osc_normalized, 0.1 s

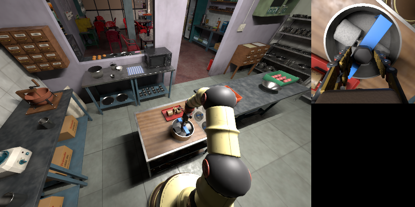R 603 -97 170, 0 1 -100, -82 58 0, 52. Base. Camera 60 188 1026, 69 -2 -72, -3 -100 0

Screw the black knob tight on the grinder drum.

[-0.004, -0.002, 0.085, 0.000, 0.000, 0.000, -0.37, 0.000, 0.000, 0.000]
